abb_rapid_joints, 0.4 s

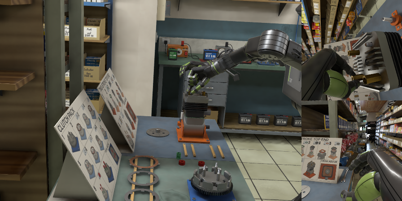R joints 59 84 -72 108 -165 0 -74, 539 -321 215, 48 62 -62, 86 -17 49, 47, tips 15 16 124, 21 78 126, 4 78 126, -13 78 122, -28 80 109. L joints 114 22 -115 107 49 -54 34, 557 25 222, 57 34 -74, -51 86 0, 0, tips 17 -37 124, 16 -58 125, 7 -44 64, -10 -42 57, -22 -41 51. Torso joints 462. Base. Camera 733 1591 611, 0 -96 -27, -100 -1 5
T_ROB_R: MoveAbsJ [58.9,84.1,-72.1,107.7,-164.8,0.0,-73.8], vmax, fine, tool0;
T_ROB_R: g_MoveTo 46.7;
T_ROB_R: Set_thumb [14.7,16.1,124.4];
T_ROB_R: Set_index [20.7,77.5,125.5];
T_ROB_R: Set_middle [3.8,78.1,125.7];
T_ROB_R: Set_ring [-12.7,78.2,122.0];
T_ROB_R: Set_little [-27.7,79.8,109.0];
T_ROB_L: MoveAbsJ [114.0,21.7,-115.0,107.1,48.7,-54.0,33.8], vmax, fine, tool0;
T_ROB_L: g_MoveTo 0.0;
T_ROB_L: Set_thumb [17.5,-37.1,123.6];
T_ROB_L: Set_index [15.8,-58.1,125.2];
T_ROB_L: Set_middle [6.8,-44.2,63.6];
T_ROB_L: Set_ring [-10.2,-41.6,56.6];
T_ROB_L: Set_little [-21.6,-41.5,51.4];
Set_torso [462.0];
Set_base [0.0,0.0,0.0];

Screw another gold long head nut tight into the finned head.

T_ROB_R: MoveAbsJ [58.2,84.0,-71.5,107.5,-164.8,-0.1,-73.8], vmax, fine, tool0;
T_ROB_R: g_MoveTo 46.8;
T_ROB_R: Set_thumb [14.8,16.2,124.4];
T_ROB_R: Set_index [20.7,77.3,125.5];
T_ROB_R: Set_middle [3.7,78.0,125.7];
T_ROB_R: Set_ring [-12.7,78.3,121.9];
T_ROB_R: Set_little [-27.7,80.0,109.0];
T_ROB_L: MoveAbsJ [114.7,27.4,-116.8,108.0,50.6,-39.4,20.7], vmax, fine, tool0;
T_ROB_L: Set_thumb [19.8,-75.5,102.5];
T_ROB_L: Set_index [25.1,-18.6,100.0];
T_ROB_L: Set_middle [6.7,-44.9,63.1];
T_ROB_L: Set_ring [-10.0,-43.0,55.3];
T_ROB_L: Set_little [-21.2,-41.5,51.2];
